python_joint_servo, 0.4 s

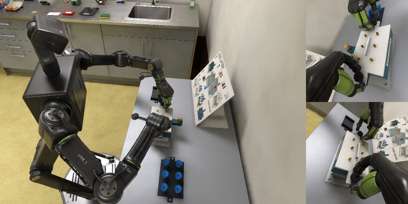R joints 66 52 -66 110 83 -63 -7, 460 -139 119, -1 0 -100, 49 87 -1, 34, tips 15 22 124, 24 71 125, 6 71 125, -10 40 66, -22 39 60. L joints 63 31 -57 94 75 -72 -12, 514 59 119, -1 0 -100, -44 90 1, 34, tips 15 -22 125, 24 -71 126, 7 -72 126, -10 -40 66, -22 -39 59. Torso joints 452. Base. Camera 332 -747 938, 11 70 -70, 99 -15 1
right.servo_j([1.160, 0.910, -1.156, 1.920, 1.444, -1.099, -0.123])
right.gripper.move(0.034)
right.move_thumb(0.015, 0.022, 0.124)
right.move_index(0.024, 0.071, 0.125)
right.move_middle(0.006, 0.071, 0.125)
right.move_ring(-0.010, 0.040, 0.066)
right.move_little(-0.022, 0.039, 0.060)
left.servo_j([1.101, 0.549, -1.002, 1.637, 1.306, -1.253, -0.206])
left.gripper.move(0.034)
left.move_thumb(0.015, -0.022, 0.125)
left.move_index(0.024, -0.071, 0.126)
left.move_middle(0.007, -0.072, 0.126)
left.move_ring(-0.010, -0.040, 0.066)
left.move_little(-0.022, -0.039, 0.059)
torso.move(0.452)
base.move(0.000, 0.000, 0.000)

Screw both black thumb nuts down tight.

right.servo_j([1.187, 0.771, -1.121, 1.625, 1.823, -1.362, -0.925])
right.gripper.move(0.025)
right.move_thumb(0.015, 0.027, 0.124)
right.move_index(0.024, 0.067, 0.125)
right.move_middle(0.006, 0.066, 0.125)
right.move_ring(-0.010, 0.040, 0.067)
right.move_little(-0.021, 0.039, 0.060)
left.servo_j([1.072, 0.520, -1.053, 1.850, 0.788, -1.421, 0.693])
left.gripper.move(0.022)
left.move_thumb(0.015, -0.028, 0.125)
left.move_index(0.024, -0.065, 0.126)
left.move_middle(0.006, -0.065, 0.126)
left.move_little(-0.021, -0.039, 0.059)
